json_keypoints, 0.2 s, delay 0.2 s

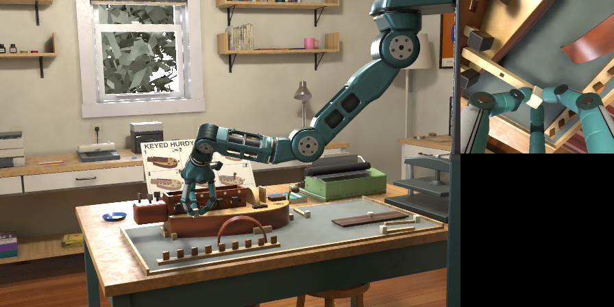R 618 119 119, 13 -5 -99, -71 69 -13, 15, tips 0 -16 151, 13 8 150, -13 8 151. Base. Camera -113 1447 503, 42 -90 -14, -91 -42 -3
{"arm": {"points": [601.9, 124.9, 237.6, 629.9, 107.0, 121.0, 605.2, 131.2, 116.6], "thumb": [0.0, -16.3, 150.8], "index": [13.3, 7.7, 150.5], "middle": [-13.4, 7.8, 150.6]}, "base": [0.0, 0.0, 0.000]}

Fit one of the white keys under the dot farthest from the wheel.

{"arm": {"points": [608.5, 118.8, 237.9, 631.1, 105.9, 120.3, 616.6, 120.0, 117.7], "thumb": [0.0, 3.8, 139.3], "index": [-9.7, -5.3, 134.5], "middle": [11.1, -7.0, 133.8]}, "base": [0.2, 0.1, 0.000]}
